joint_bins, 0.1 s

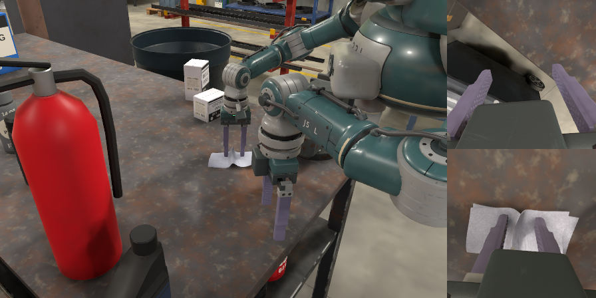R joints 39 52 -58 95 60 -81 132, 323 -264 895, 0 0 -100, -100 9 0, 35. L joints 71 39 -78 110 76 -94 69, 318 134 1011, 0 0 -100, 0 -100 0, 80. Torso joints 667. Camera 467 591 1440, -11 -84 -53, -99 13 1

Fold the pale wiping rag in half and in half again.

129 127 128 127 128 127 129 79 128 128 128 128 128 128 128 255 128
